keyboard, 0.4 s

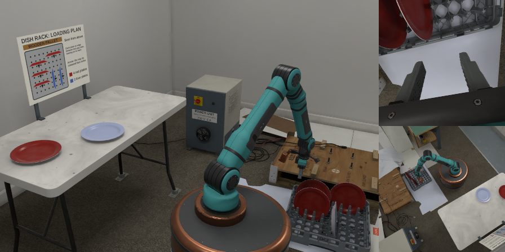R 707 1211 1906, -3 100 -2, -41 -3 -91, 52. Base. Camera 1574, 0 42 91, 100 0 0

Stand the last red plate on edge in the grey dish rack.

> a85 r46 s11 k5 j3
